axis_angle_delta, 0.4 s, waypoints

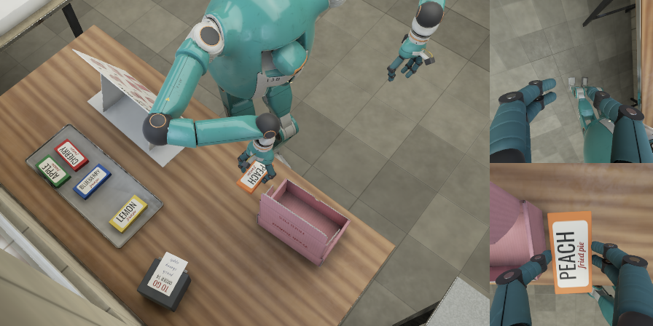R 401 -260 130, 8 -20 -98, -92 -40 1, 55, tips 0 -36 145, 12 36 146, -12 36 146. L 371 298 247, 7 -17 -98, -1 -99 17, 46, tips 0 32 146, 12 -31 146, -12 -31 146. Base. Camera 952 -596 1479, -40 22 -89, 49 87 -1

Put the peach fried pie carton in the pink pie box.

right position: 7.8 7.7 -0.4; rotation: 0.91 -0.19 0.36 0.1; gripper: 4.0; thumb: 0.0 1.5 -0.3; index: 0.0 -1.3 -0.2; middle: 0.0 -1.3 -0.2
left position: 0.0 0.0 0.0; rotation: -0.99 -0.12 -0.01 0.1; gripper: 4.6; thumb: 0.0 0.0 0.0; index: 0.0 0.0 0.0; middle: 0.0 0.0 0.0
base: 0.0 0.0 0.0
